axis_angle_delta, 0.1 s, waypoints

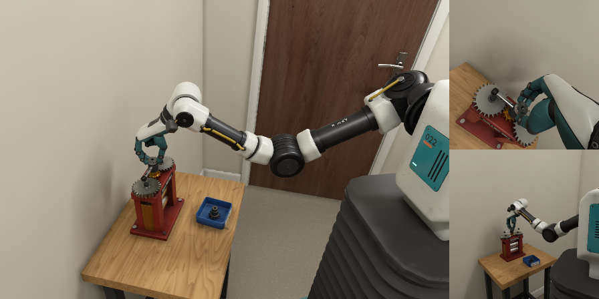R 654 -327 245, 0 1 -100, 97 -23 0, 19, tips 12 29 124, 24 63 125, 5 62 125, -10 41 57, -22 41 52. Base. Camera 580 413 789, -15 -81 -57, -99 16 4

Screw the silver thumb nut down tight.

position: 0.0 -0.2 0.0; rotation: 0.00 0.02 -1.00 12.2; gripper: 0.4; thumb: 0.6 2.5 -0.9; index: -0.2 -1.2 -0.4; middle: 0.0 -1.1 -0.5; ring: -0.1 0.1 -0.1; little: 0.0 0.0 0.0
base: 0.0 -0.1 0.0
